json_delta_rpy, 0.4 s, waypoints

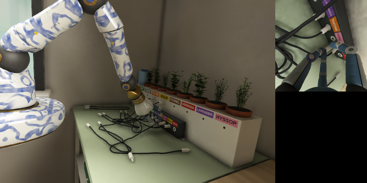R 624 -57 44, 62 4 -79, 44 -85 30, 20, tips 0 3 149, 31 18 147, -7 14 148. Base. Camera 214 -677 321, 44 88 -17, 90 -43 8

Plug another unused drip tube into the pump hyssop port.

{"arm": {"position": {"x": 0.4, "y": 5.5, "z": -5.2}, "rotation": {"roll": 0.4, "pitch": -0.6, "yaw": 3.0}, "thumb": {"thumb_x": 0.0, "thumb_y": 13.7, "thumb_z": -7.9}, "index": {"index_x": 0.0, "index_y": 0.1, "index_z": -0.1}, "middle": {"middle_x": 6.4, "middle_y": -13.7, "middle_z": -4.9}}, "base": {"forward": -0.1, "left": 0.0, "turn_left": 0.0}}
